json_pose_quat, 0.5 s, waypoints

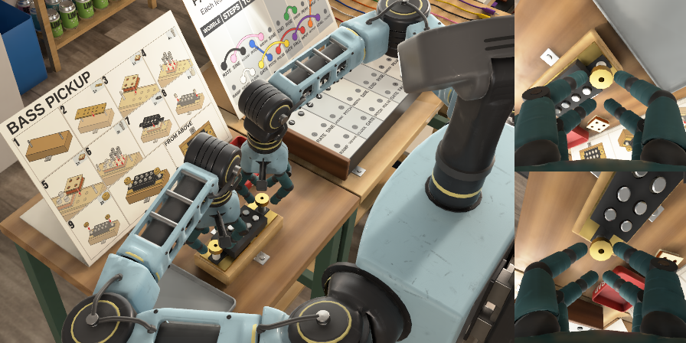R 403 -91 77, 3 -5 -100, 83 56 0, 28, tips 19 -22 131, 19 22 131, -19 10 127, -19 -10 127. L 407 48 77, 9 -8 -99, 63 78 0, 29, tips 19 23 131, 19 -22 131, -19 -12 128, -19 13 128. Base. Camera -73 584 1016, 40 -55 -73, -80 -60 1
{"right": {"position": [0.403, -0.091, 0.077], "rotation": [0.026, 0.470, 0.882, -0.014], "gripper": 0.028, "thumb": [0.019, -0.022, 0.131], "index": [0.019, 0.022, 0.131], "middle": [-0.019, 0.010, 0.127], "ring": [-0.019, -0.010, 0.127]}, "left": {"position": [0.407, 0.048, 0.077], "rotation": [0.056, 0.332, 0.941, -0.020], "gripper": 0.029, "thumb": [0.019, 0.023, 0.131], "index": [0.019, -0.022, 0.131], "middle": [-0.019, -0.012, 0.128], "ring": [-0.019, 0.013, 0.128]}, "base": [0.000, 0.000, 0.000]}

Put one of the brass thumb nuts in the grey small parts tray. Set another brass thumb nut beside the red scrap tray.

{"right": {"position": [0.383, -0.089, 0.077], "rotation": [0.015, 0.910, 0.413, -0.029], "gripper": 0.029, "thumb": [0.019, -0.023, 0.131], "index": [0.019, 0.023, 0.131], "middle": [-0.019, 0.022, 0.130], "ring": [-0.019, -0.022, 0.130]}, "left": {"position": [0.386, 0.043, 0.077], "rotation": [0.038, 0.837, 0.543, -0.055], "gripper": 0.030, "index": [0.019, -0.023, 0.131], "middle": [-0.019, -0.023, 0.131], "ring": [-0.019, 0.023, 0.131]}}
